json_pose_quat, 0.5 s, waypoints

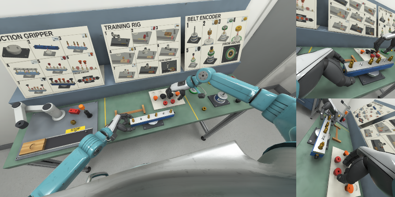R 454 -270 66, 0 0 -100, 51 86 0, 38, tips 15 20 124, 21 73 126, 4 74 125. L 367 4 46, 0 -79 -62, -100 -1 1, 31, tips 15 -15 124, 15 -78 125, 6 -44 74. Base. Head -14 54. Camera 106 -18 616, 56 -14 -81, -25 -97 0
{"right": {"position": [0.454, -0.270, 0.066], "rotation": [0.000, -0.263, -0.965, -0.002], "gripper": 0.038, "thumb": [0.015, 0.020, 0.124], "index": [0.021, 0.073, 0.126], "middle": [0.004, 0.074, 0.125]}, "left": {"position": [0.367, 0.004, 0.046], "rotation": [0.311, 0.638, -0.633, 0.308], "gripper": 0.031, "thumb": [0.015, -0.015, 0.124], "index": [0.015, -0.078, 0.125], "middle": [0.006, -0.044, 0.074]}, "base": [0.000, 0.000, 0.000], "head": [-0.250, 0.950]}

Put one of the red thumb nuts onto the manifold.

{"right": {"position": [0.454, -0.269, 0.057], "rotation": [0.000, -0.264, -0.964, -0.002], "middle": [0.004, 0.073, 0.125]}, "left": {"gripper": 0.029, "thumb": [0.015, -0.018, 0.124], "index": [0.015, -0.076, 0.125]}}
